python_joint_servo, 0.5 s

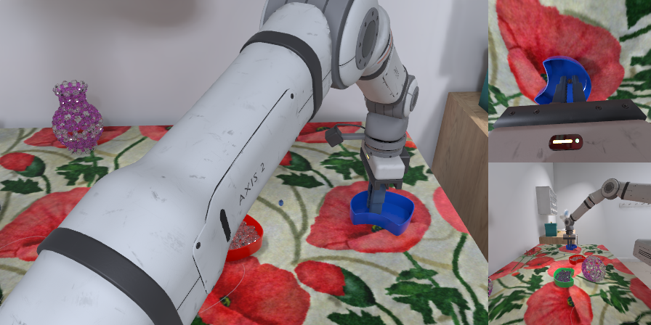R joints -57 67 60 -1 53 58, 439 590 19, 1 0 -100, 0 100 0, 9. Torso joints 489. Camera 182 -152 590, 2 84 -54, 100 -3 -1
arm.servo_j([-1.002, 1.171, 1.048, -0.009, 0.920, 1.006])
arm.gripper.move(0.009)
torso.move(0.489)

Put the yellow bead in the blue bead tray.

arm.servo_j([-1.002, 1.173, 1.046, -0.009, 0.920, 1.006])
arm.gripper.move(0.017)
